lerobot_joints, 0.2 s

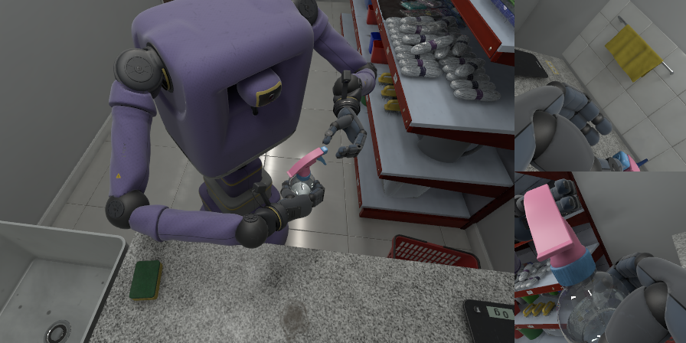R joints 52 39 -58 94 122 -53 4, 425 -53 181, -61 67 -42, 72 69 4, 59, tips 17 5 106, 26 79 107, 7 79 107. L joints 43 37 -49 131 26 -44 125, 444 17 306, 9 -99 -9, -99 -10 14, 26, tips 17 -20 105, 26 -61 106, 7 -61 106. Torso joints 435. Camera 671 -374 774, -48 35 -80, 61 79 -1
{"right_j1.pos": 51.7, "right_j2.pos": 38.5, "right_j3.pos": -58.2, "right_j4.pos": 94.2, "right_j5.pos": 121.8, "right_j6.pos": -52.7, "right_j7.pos": 3.8, "right_grip.pos": 71, "right_thumb_x.pos": 17.1, "right_thumb_y.pos": 4.8, "right_thumb_z.pos": 105.7, "right_index_x.pos": 26.3, "right_index_y.pos": 78.9, "right_index_z.pos": 106.7, "right_middle_x.pos": 7.2, "right_middle_y.pos": 79.0, "right_middle_z.pos": 106.7, "left_j1.pos": 43.1, "left_j2.pos": 36.9, "left_j3.pos": -48.6, "left_j4.pos": 130.8, "left_j5.pos": 26.0, "left_j6.pos": -43.8, "left_j7.pos": 125.5, "left_grip.pos": 31, "left_thumb_x.pos": 17.0, "left_thumb_y.pos": -19.6, "left_thumb_z.pos": 105.3, "left_index_x.pos": 26.3, "left_index_y.pos": -60.9, "left_index_z.pos": 106.4, "left_middle_x.pos": 7.2, "left_middle_y.pos": -60.9, "left_middle_z.pos": 106.4, "t1.pos": 434.7}

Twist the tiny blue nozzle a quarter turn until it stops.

{"right_j1.pos": 51.7, "right_j2.pos": 38.5, "right_j3.pos": -58.2, "right_j4.pos": 94.2, "right_j5.pos": 121.8, "right_j6.pos": -52.7, "right_j7.pos": 3.9, "right_grip.pos": 53, "right_thumb_x.pos": 19.8, "right_thumb_y.pos": 43.2, "right_thumb_z.pos": 97.8, "right_index_x.pos": 26.3, "right_index_y.pos": 49.0, "right_index_z.pos": 100.7, "right_middle_x.pos": 7.2, "right_middle_y.pos": 62.0, "right_middle_z.pos": 104.7, "left_j1.pos": 42.2, "left_j2.pos": 32.4, "left_j3.pos": -48.7, "left_j4.pos": 132.4, "left_j5.pos": 19.7, "left_j6.pos": -51.1, "left_j7.pos": 127.5, "left_grip.pos": 31, "left_thumb_x.pos": 17.1, "left_thumb_y.pos": -19.4, "left_thumb_z.pos": 105.3, "left_index_x.pos": 26.3, "left_index_y.pos": -61.1, "left_index_z.pos": 106.6, "left_middle_x.pos": 7.2, "left_middle_y.pos": -61.2, "left_middle_z.pos": 106.6, "t1.pos": 434.7}
